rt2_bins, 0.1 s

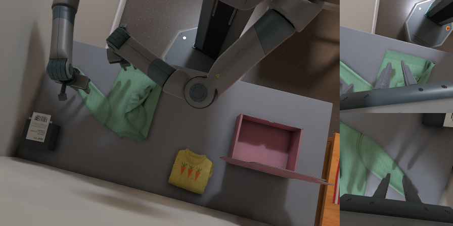R 601 -352 41, 0 0 -100, 27 -96 0, 40. L 414 -220 65, 0 1 -100, -62 79 1, 32. Base. Camera 692 144 1245, -16 -9 -98, -51 86 0

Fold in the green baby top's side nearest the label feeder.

0 128 128 128 128 128 128 175 127 119 121 128 128 107 192 128 128 128
